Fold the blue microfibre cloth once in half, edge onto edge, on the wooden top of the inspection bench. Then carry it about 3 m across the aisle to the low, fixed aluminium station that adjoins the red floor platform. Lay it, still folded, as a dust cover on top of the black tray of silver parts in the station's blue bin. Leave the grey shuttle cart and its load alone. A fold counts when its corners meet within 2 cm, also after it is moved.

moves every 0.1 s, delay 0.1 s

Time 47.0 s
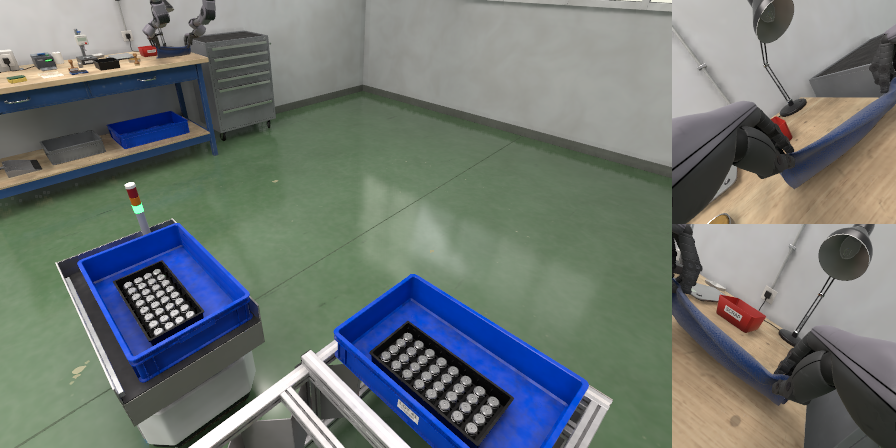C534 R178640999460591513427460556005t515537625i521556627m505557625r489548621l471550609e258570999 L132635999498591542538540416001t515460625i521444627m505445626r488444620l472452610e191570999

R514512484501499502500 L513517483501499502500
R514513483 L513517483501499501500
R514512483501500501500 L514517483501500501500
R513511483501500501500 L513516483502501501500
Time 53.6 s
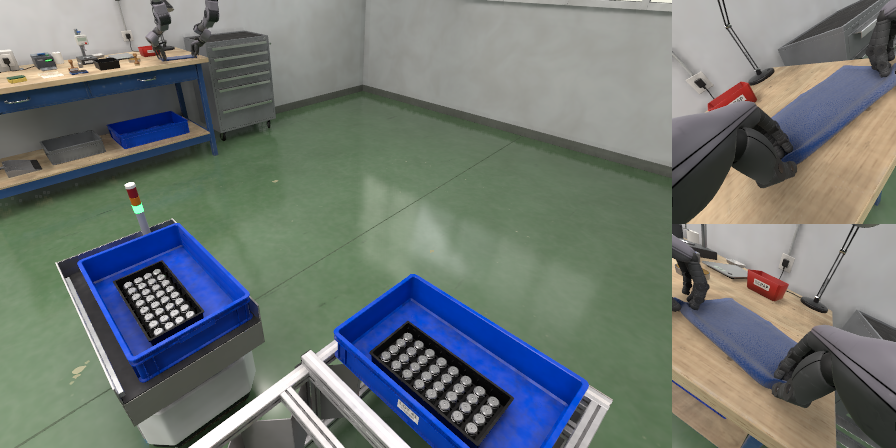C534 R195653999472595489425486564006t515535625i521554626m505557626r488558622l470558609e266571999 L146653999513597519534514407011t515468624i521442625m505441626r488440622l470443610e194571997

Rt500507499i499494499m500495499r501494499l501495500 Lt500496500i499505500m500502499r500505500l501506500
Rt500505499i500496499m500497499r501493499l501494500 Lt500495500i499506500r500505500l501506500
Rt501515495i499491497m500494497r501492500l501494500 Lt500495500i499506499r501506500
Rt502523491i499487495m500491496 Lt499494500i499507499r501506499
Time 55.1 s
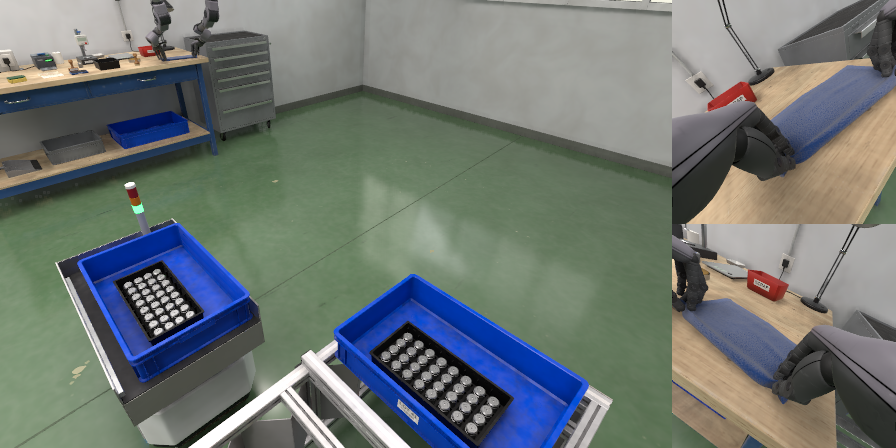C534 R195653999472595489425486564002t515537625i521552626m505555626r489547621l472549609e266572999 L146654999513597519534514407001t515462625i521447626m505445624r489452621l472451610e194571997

R503501499t500487499i502519501m500519500r498528502l495523501
R502500499t500479500i502522500m500522500r497529501l495525500
R501498500500499500500t499477500i502521499m500520499r498525499l497515499
R499497500500498500500t499487500i501512498m500513498r499514498l498507499
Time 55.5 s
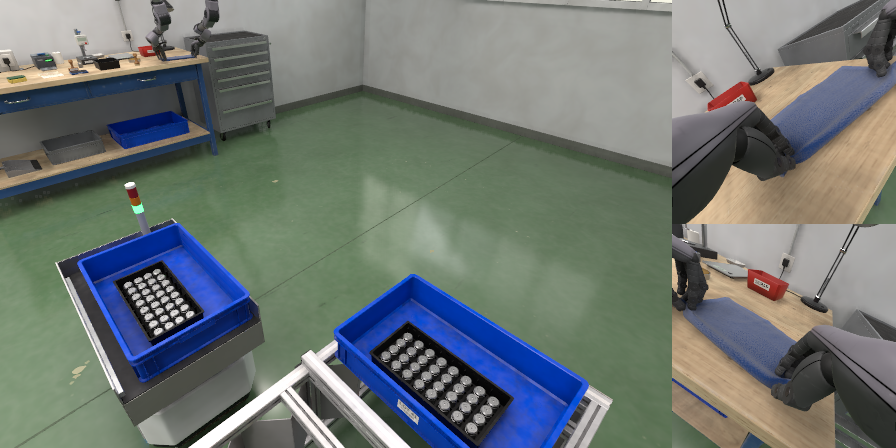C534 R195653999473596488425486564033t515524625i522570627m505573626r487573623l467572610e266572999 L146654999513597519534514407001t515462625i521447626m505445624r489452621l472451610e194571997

R500496500501498499500t500496499i500505499m500503499r500504499l499504499
R500495500501498499500m500498501r500499500
R499495500500497499500
R499494501501496499500r500498501
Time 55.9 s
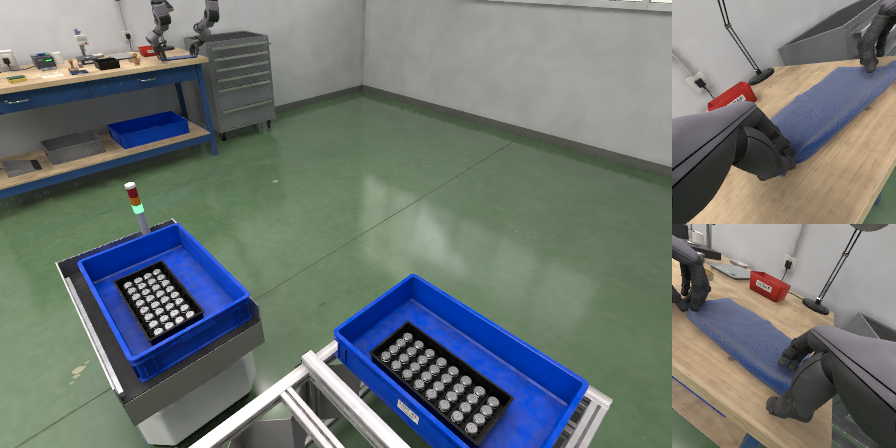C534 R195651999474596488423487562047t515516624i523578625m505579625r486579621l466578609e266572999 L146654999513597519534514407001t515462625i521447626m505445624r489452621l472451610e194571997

R499494501501497499500m500499500
R500496500500498499500r500499500
R500497500500498499500
hold
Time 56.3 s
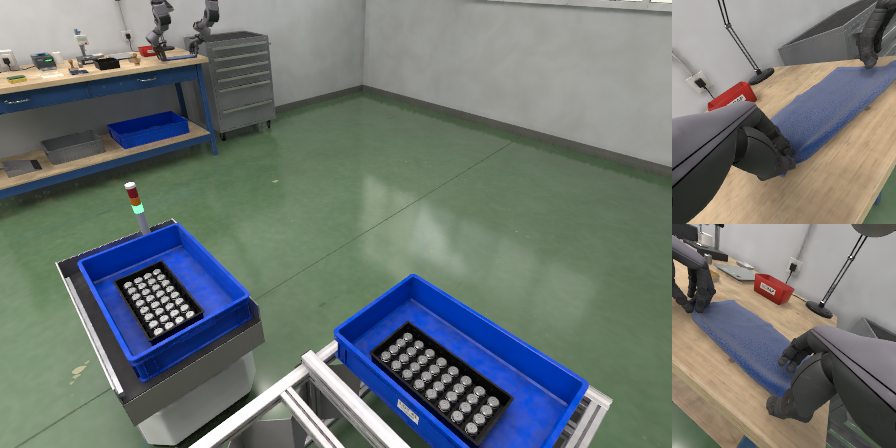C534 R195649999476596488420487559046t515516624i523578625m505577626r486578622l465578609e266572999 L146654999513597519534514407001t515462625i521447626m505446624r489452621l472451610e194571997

R500500499500500500500
hold
R500501500
R499504502501501500500
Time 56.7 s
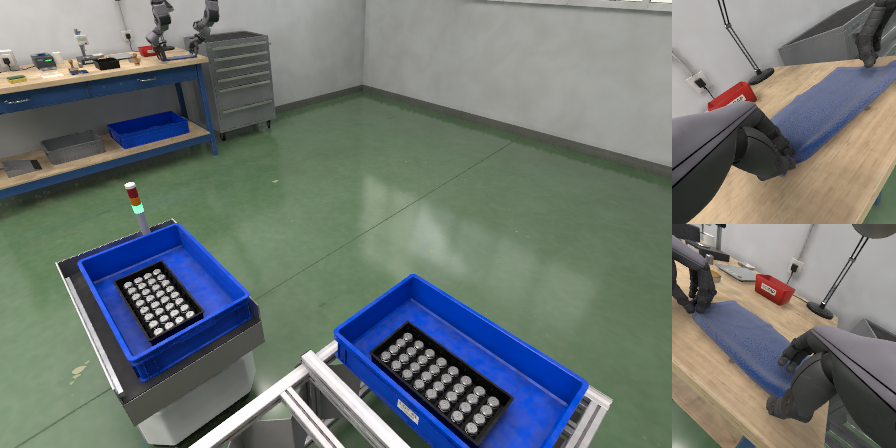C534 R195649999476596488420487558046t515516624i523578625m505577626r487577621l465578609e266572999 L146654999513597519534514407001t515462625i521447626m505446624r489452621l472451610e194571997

R497507503501502500500
R497509503501502499500
R498510502501502499500
R499507501
